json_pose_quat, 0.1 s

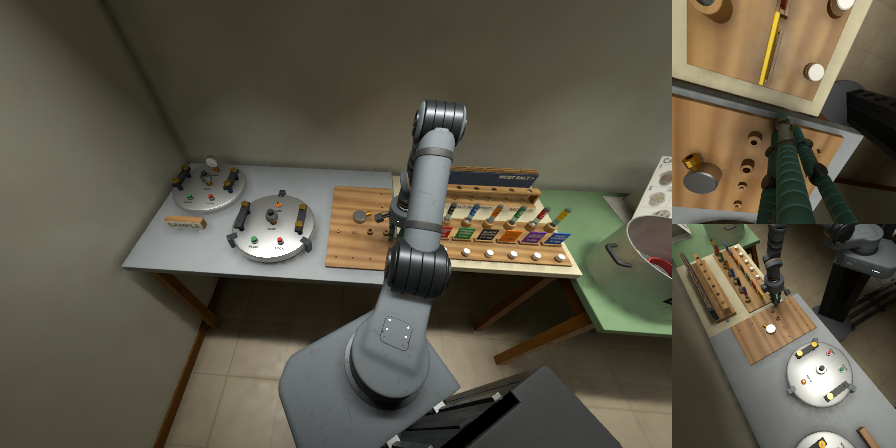R 402 -332 28, 0 0 -100, -88 -47 0, 24. Base. Head -28 51. Camera 7 133 833, 55 -30 -78, -47 -88 0
{"arm": {"position": [0.402, -0.332, 0.028], "rotation": [0.001, 0.856, -0.516, 0.003], "gripper": 0.024}, "base": [0.000, 0.000, 0.000], "head": [-0.490, 0.893]}

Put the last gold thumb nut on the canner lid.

{"arm": {"position": [0.402, -0.331, 0.038], "rotation": [0.001, 0.863, -0.505, 0.003], "gripper": 0.015}}
